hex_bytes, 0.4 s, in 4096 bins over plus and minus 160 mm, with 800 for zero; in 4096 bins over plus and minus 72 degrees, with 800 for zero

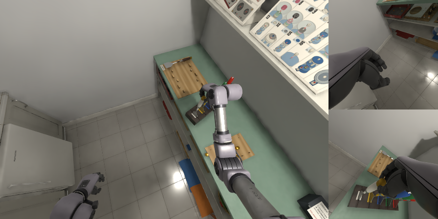R 243 667 406, 0 100 0, -35 0 94, 16, tips 15 31 124, 22 63 125, 5 61 124, -12 41 57, -27 38 53. L -339 779 -64, 3 98 -21, 7 -21 -98, 26, tips 15 -26 124, 22 -68 126, 5 -68 126, -11 -40 66, -27 -38 59. Base. Camera 993, 0 90 44, 100 0 0

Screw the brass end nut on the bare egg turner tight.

7F2808803804808D16FB68008008008008008008008008007FF8077F27FF80B7ED800800800800800800B8D800800800800800800800800800800800800800800800800800800
